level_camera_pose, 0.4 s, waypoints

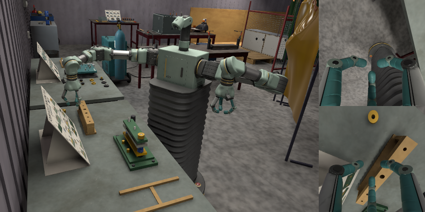R -476 643 1397, 0 100 0, 92 0 40, 46, tips 0 -31 147, 27 16 146, -27 16 147. L 343 522 1127, 0 100 1, -91 0 -42, 27, tips 0 21 132, 19 -11 133, -19 -11 133. Base. Camera 753, 3 41 91, 100 -7 0
R381661599500600500592500540046t500500500i500500500m500500500 L586631532500600501409500458027t500500500i500500500m500500500 B500500500

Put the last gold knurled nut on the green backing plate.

R356676619500600500562500579047i500500501m499500500 L586630532500600501409500458027
